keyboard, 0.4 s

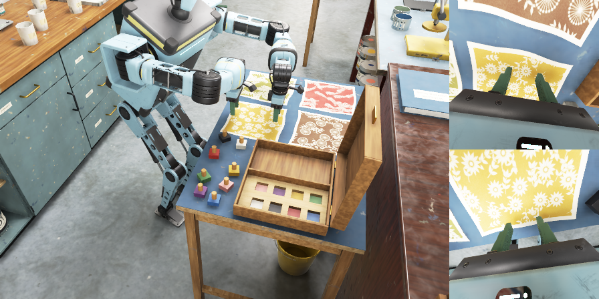R 44 950 1313, 0 100 0, -28 0 -96, 50. L 225 942 1253, 0 100 -1, -28 -1 -96, 50. Base. Camera 996, 0 67 74, 100 0 0

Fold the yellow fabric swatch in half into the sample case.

R> d1 f17 w2 L> f17
